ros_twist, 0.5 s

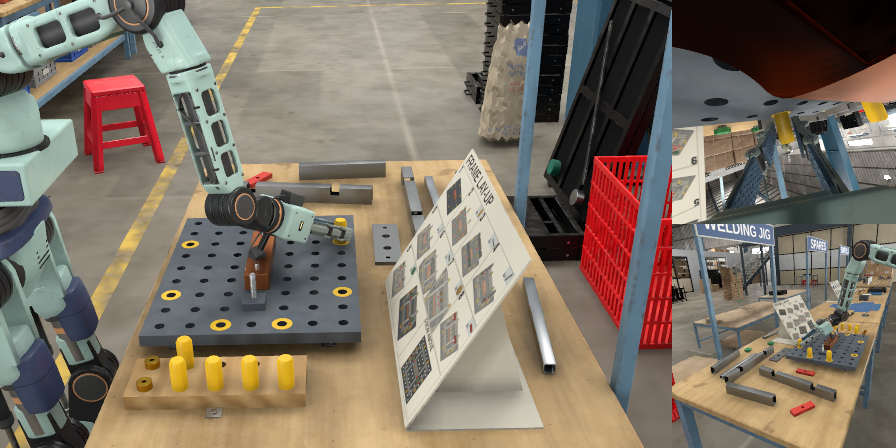R 633 8 889, 62 63 -47, -71 71 0, 30. Base. Camera 634 -1331 1523, 0 91 -42, 100 -1 -2

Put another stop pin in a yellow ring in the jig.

twist: {linear: {x: -0.001, y: 0.000, z: 0.029}, angular: {x: 0.00, y: -0.01, z: 0.00}}
gripper: {position: 0.036}
cmd_vel: {linear: {x: 0.000, y: 0.000}, angular: {z: 0.000}}
